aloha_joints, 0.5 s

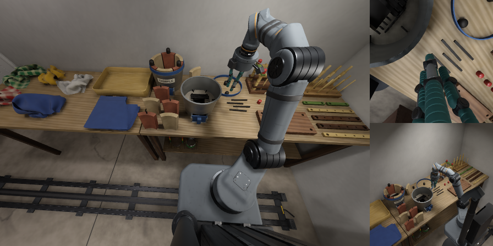R joints 42 -48 22 74 -29 94 -110, 577 -59 199, 9 0 -100, 100 -3 9, 25. Torso joints 594. Base. Camera 9 173 674, 54 3 -84, 6 -100 0
[0.725, -0.843, 0.388, 1.291, -0.504, 1.647, -1.915, 0.19, 0.594, 0.000, 0.000, 0.000]

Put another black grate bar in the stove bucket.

[0.881, -0.816, 0.523, 1.386, -0.419, 1.441, -1.996, 0.19, 0.594, 0.000, 0.000, 0.000]
